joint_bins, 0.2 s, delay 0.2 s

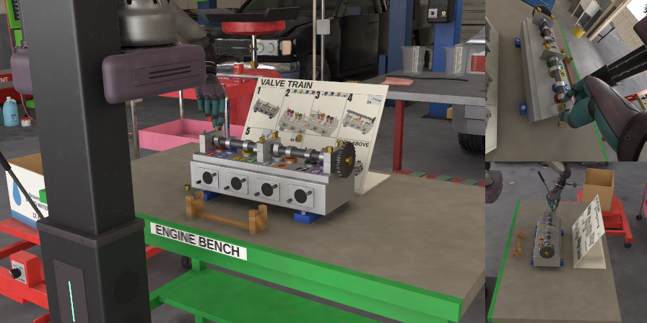R joints -56 77 -46 79 31 75 136, 464 146 175, 0 0 -100, -63 -78 0, 9, tips 12 30 124, 17 64 125, 6 44 64, -10 43 56, -22 42 51. Torso joints 907. Base. Camera -734 -826 499, 77 57 -27, 59 -81 -3

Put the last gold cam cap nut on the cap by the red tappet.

126 122 126 131 126 131 127 61 129 124 128 128 132 128 128 128 129 128 129 127 129 127 131 128 128 128 128
